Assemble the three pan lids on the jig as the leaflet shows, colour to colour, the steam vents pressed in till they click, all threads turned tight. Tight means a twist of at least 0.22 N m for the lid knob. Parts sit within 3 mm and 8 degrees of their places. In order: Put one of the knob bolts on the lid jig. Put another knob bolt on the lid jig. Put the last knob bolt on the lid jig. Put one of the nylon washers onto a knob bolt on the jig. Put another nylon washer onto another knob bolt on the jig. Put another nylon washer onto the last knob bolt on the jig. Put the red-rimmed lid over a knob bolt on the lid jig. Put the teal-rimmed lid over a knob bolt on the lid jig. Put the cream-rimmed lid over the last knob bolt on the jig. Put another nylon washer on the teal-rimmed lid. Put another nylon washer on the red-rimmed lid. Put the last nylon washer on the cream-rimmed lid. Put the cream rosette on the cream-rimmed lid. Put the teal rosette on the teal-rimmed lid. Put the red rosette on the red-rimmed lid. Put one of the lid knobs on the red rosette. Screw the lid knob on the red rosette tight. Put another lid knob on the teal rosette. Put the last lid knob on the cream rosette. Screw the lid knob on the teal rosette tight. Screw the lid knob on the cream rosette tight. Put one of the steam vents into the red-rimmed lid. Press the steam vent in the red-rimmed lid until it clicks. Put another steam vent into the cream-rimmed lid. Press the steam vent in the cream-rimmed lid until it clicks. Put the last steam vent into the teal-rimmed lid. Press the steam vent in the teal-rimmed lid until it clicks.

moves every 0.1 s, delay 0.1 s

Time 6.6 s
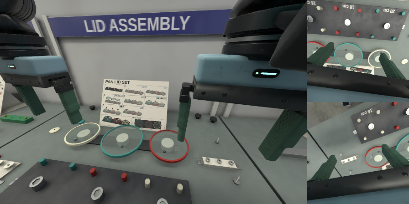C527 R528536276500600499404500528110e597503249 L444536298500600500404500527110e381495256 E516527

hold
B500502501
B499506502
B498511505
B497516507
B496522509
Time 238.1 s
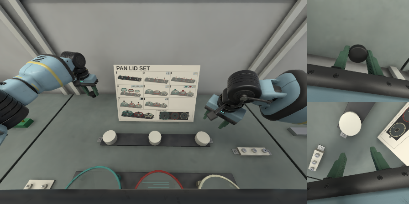C546 R570599311508599511427498568058e631546267 L408607365499600500400499501040e397551289 E500546

R546502530503493497500e511497483
R544503534503493497500e507499489
R542503536503492498500
R539505538503492497500
R536505541504492497500
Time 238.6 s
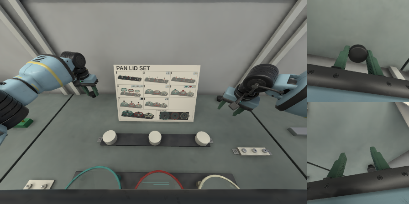C546 R595600329510598518418498557058e636545259 L408607365499600499400499501040e397551288 E500546

R531507545504492497500
R527509547504492497500
R521510550504491497500
R516511550504491497500
R510512548505491497500
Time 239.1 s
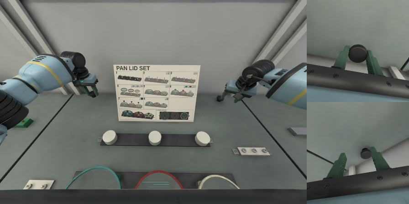C546 R610605354511596525410499544058e631547266 L408606365499600500400499501040e397551288 E500546

R505512543504493497500
R501513528503496498500
R498513514502498499500
R498508505
hold
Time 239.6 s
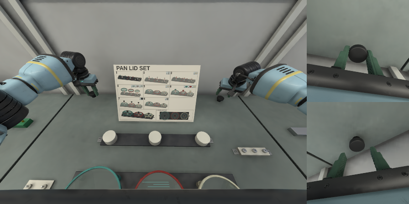C546 R613612369512594531406501535058e621551277 L408606365499600500400499501040e397551288 E500546

hold
hold
hold
R502511501
R503520503
R502522503
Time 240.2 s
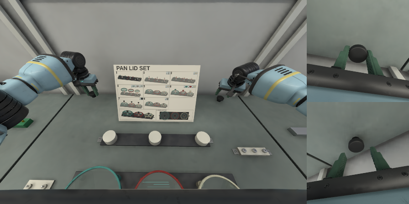C546 R613614370512594531406500535058e620552278 L408606365499600500400499501040e398551289 E500546

R500517501
R500510499
R500503500
hold
hold
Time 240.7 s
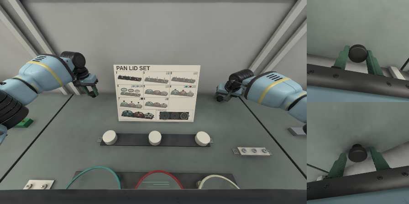C546 R614621371512594531406500535058e619556279 L408606365499600500400499501040e397551289 E500546

R500500500500500500460
R500500500500500500460
R500500500500500500460
R500500500500500500460
hold
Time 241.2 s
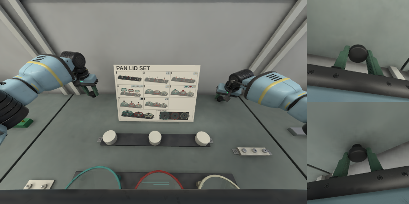C546 R614621371512594531406500535040e619556279 L408606365499600500400499501040e397551288 E500546

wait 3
R500492500
R500486498e504490498
R500489488
R500498478
R500504477
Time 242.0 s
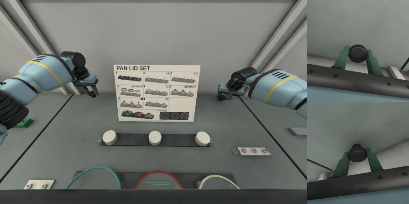C546 R614617367512594531406501535040e621553277 L408607365499600500400499501040e398551288 E500546

R500505482
R500508490
R500510496
R499507499
hold
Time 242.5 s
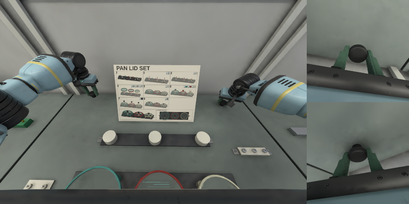C546 R613621360512594531407500535040e627554271 L408607365499600500400499501040e398551288 E500546

hold
R500501500500500500518
hold
hold
hold
hold
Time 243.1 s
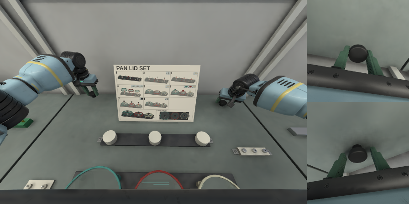C546 R613622360512594531407500535058e627554271 L408607365499600500400499501040e397551288 E500546

hold
R500492501
R500484501
R500477500
R500476499499500500500
R500481499495503502500
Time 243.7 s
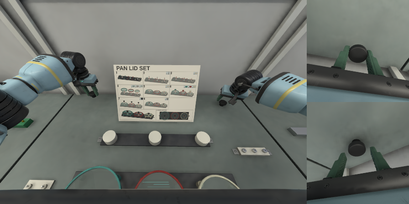C546 R613616360512594531407500535058e628552270 L408606365499600500400499501040e397551288 E500546

R500489499490505505500
R500495499487507506500
R500499499486508506500
R499501499486507507500
R499502498487507507500
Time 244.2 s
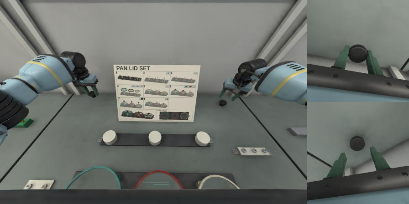C546 R613610360507599513410500545058e621549277 L408607365499600500400499501040e397551288 E500546

R499506498491505504500
R499510499496502501500
R500507500499501500500
hold
R500500500500500500500
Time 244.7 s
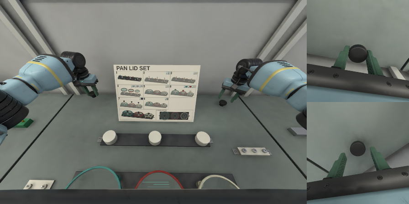C546 R613613359500600499414501551058e614551283 L408607365499600500400499501040e397551288 E500546

hold
R500502500
R500510500
R500519499
R500521500
R500517500
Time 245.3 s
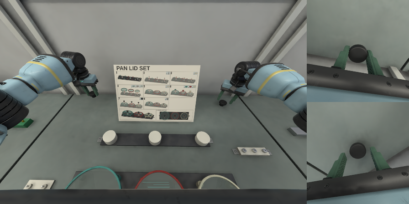C546 R613617359500600499414501551058e613553283 L408606365499600500400499501040e398551289 E500546

R500509500
hold
R500500500
R500500500500500500460
R500501500500500500460
R500500500500500500460
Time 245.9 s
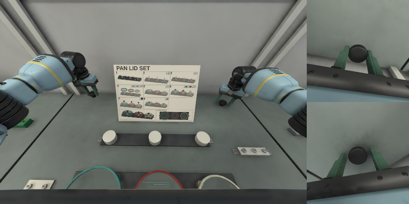C546 R613621359500600499414501551058e612555284 L408606365499600500400499501040e397551289 E500546

R500500500500500500460
R500500500500500500490
R500500500500500500490
R500500500500500500490
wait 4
R500492500
R500483500
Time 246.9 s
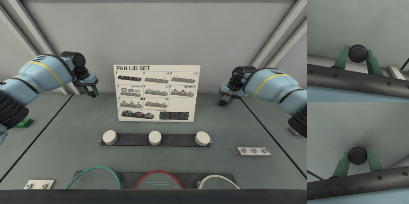C546 R613621359500600499414501551040e612555284 L408607365499600500400499501040e397551289 E500546

R500475500
R500473500
R500475500
R500480500
R500489500
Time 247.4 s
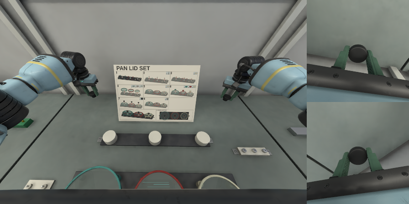C546 R613609359500600499414501551040e614550283 L408606365499600500400499501040e398551289 E500546

R500496500
hold
hold
B497501500
B489505500
B477511500
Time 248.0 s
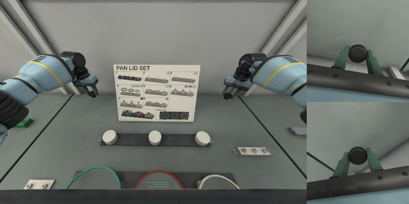C546 R613607359500600499414501551040e614548283 L408607364499600499400499501040e397551288 E500546

B465516500
B455521500
B448524500
B444526501
B444526501
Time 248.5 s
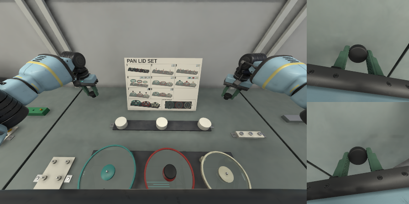C546 R613607359500600499414501551040e616548286 L408607365499600499400499501040e399551292 E500546

B446525500
B450523500
B457520500
B467515500
B478510500
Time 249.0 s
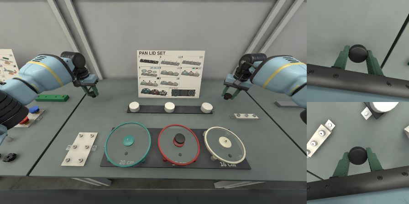C546 R613606360500600499414501551040e616548286 L408606365499600500400499501040e399551291 E500546

B490505500
L501501502499500500500
L501501502
hold
hold
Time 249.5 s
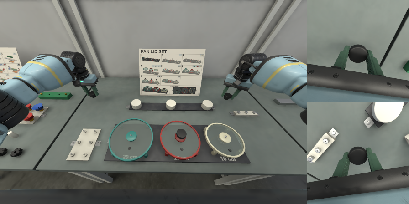C546 R613607359500600499414501551040e614548283 L408607364499600499400499501040e397551288 E500546

hold
hold
hold
L508496492500497500500
L518491483500493500500
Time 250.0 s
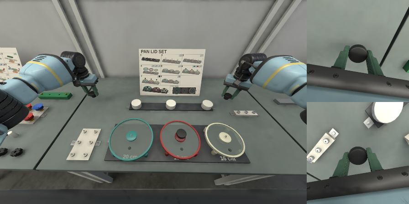C546 R613607359500600499414501551040e614548283 L408606364499600499400499500040e398551288 E500546

L526488474500489500500
L533487469500487500500
L536487466499486500500
L537488465499485499500
L537491464499485499500e492498494
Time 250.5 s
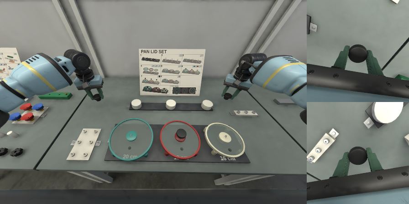C546 R613607359500600499414501551040e614548283 L425600349498600500403498478040e389551283 E500546

L537492464499485499500e495497496
L538494464500484500500
L538496464499484500500
L538499464499485499500
L538500465500485499500
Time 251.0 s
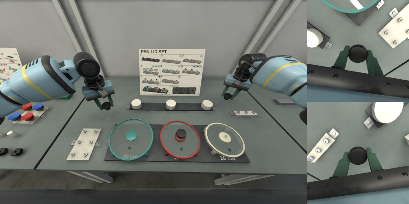C546 R613607360500600499414501551040e614548283 L445597330499600499413499451040e386551281 E500546

L538502465500485500500
L538503465499485500500e514502510
L538504464499485500500
L536504465500485499500
L533505468500486499500
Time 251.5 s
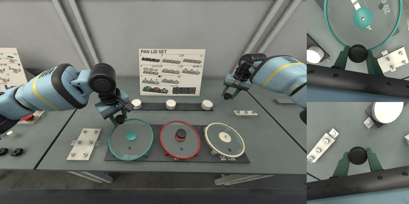C546 R613607360500600499414501551040e614548283 L466598311499600500430499428040e393553286 E500546

L528505474499487500500
L518508484499492500500
L508511493
L502508497
hold
